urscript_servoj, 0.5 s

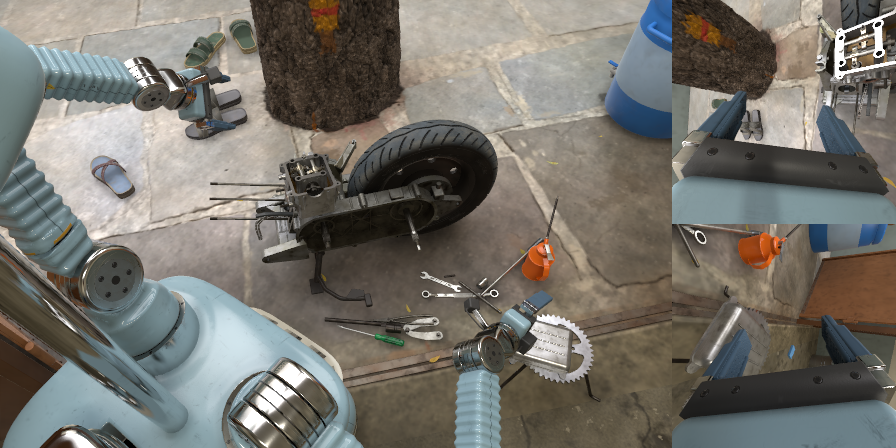R joints 94 102 76 116 2 -48 -33, 564 -434 244, 87 -24 -44, 44 -5 90, 94. L joints 9 -3 -3 130 130 -7 -32, 507 321 541, 71 0 -70, -61 -50 -61, 94. Torso joints 109. Camera -25 -406 1238, 45 38 -81, 57 -82 -6
servoj([1.6458, 1.7866, 1.3236, 2.0246, 0.0425, -0.8347, -0.5741]) # right
rq_move(0) # right
servoj([0.1538, -0.0509, -0.0492, 2.2698, 2.2670, -0.1215, -0.5649]) # left
rq_move(0) # left
set_torso([0.109])

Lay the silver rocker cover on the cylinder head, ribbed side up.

servoj([1.7517, 1.9816, 1.1565, 2.1687, -0.5391, -1.1420, -0.2603]) # right
servoj([0.1532, -0.0511, -0.0503, 2.2695, 2.2708, -0.1219, -0.5684]) # left
